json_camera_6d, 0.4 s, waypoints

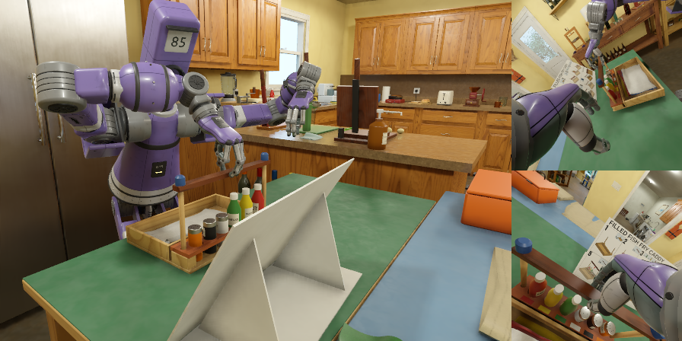R -68 -1 853, 0 97 26, 79 16 -59, 21, tips 15 28 125, 23 64 125, 7 63 126, -10 42 56. L 129 -129 1123, -3 98 20, 34 -17 92, 60, tips 15 -10 125, 24 -84 125, 6 -84 125, -10 -40 66. Base. Camera 424, 1 -97 -26
{"right": {"position": [-0.068, -0.001, 0.853], "rotation": [0.612, -0.205, 0.764, 0.791, 0.161, -0.590], "gripper": 0.021, "thumb": [0.015, 0.028, 0.125], "index": [0.023, 0.064, 0.125], "middle": [0.007, 0.063, 0.126], "ring": [-0.010, 0.042, 0.056]}, "left": {"position": [0.129, -0.129, 1.123], "rotation": [-0.939, -0.096, 0.331, 0.344, -0.175, 0.923], "gripper": 0.060, "thumb": [0.015, -0.010, 0.125], "index": [0.024, -0.084, 0.125], "middle": [0.006, -0.084, 0.125], "ring": [-0.010, -0.040, 0.066]}, "base": [0.000, 0.000, 0.000]}

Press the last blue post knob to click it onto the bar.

{"right": {"position": [-0.068, -0.001, 0.853], "rotation": [0.612, -0.206, 0.764, 0.791, 0.163, -0.590], "gripper": 0.029, "thumb": [0.015, 0.022, 0.125], "index": [0.023, 0.071, 0.125], "middle": [0.007, 0.071, 0.126], "ring": [-0.010, 0.042, 0.058]}, "left": {"position": [0.128, -0.129, 1.122], "rotation": [-0.940, -0.097, 0.326, 0.339, -0.173, 0.925], "gripper": 0.060, "thumb": [0.015, -0.009, 0.125], "index": [0.024, -0.085, 0.126], "middle": [0.006, -0.084, 0.125], "ring": [-0.010, -0.041, 0.065]}, "base": [0.000, 0.000, 0.000]}
